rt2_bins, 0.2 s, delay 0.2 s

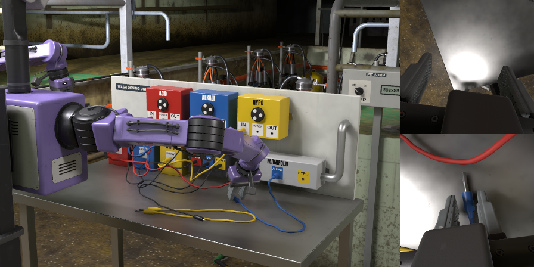R 534 -416 25, 36 44 -82, 77 -63 0, 28. L 425 196 251, 15 -8 -99, -43 -90 0, 94. Base. Camera -1008 -1205 610, 84 50 -22, 51 -86 0

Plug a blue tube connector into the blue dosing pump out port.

0 128 128 128 128 128 128 178 128 128 128 128 128 128 1 128 128 128
